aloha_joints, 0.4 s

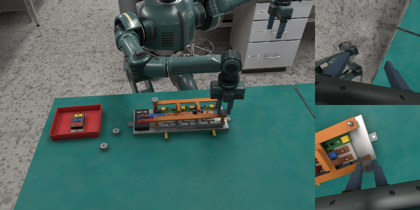R joints 96 16 -83 66 -88 99 -96, 556 -79 94, 0 1 -100, 56 83 1, 25. L joints 131 70 -100 109 114 -111 110, 362 339 207, 0 -3 -100, 92 -38 1, 80. Torso joints 241. Base. Camera 1085 -616 780, -66 34 -67, 49 87 -4
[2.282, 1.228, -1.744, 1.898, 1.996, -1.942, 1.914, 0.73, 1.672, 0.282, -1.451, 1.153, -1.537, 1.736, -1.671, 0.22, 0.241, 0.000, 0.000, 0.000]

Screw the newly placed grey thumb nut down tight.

[2.282, 1.228, -1.744, 1.898, 1.995, -1.942, 1.914, 0.73, 1.677, 0.276, -1.461, 1.143, -1.529, 1.737, -0.689, 0.17, 0.241, 0.000, 0.000, 0.000]
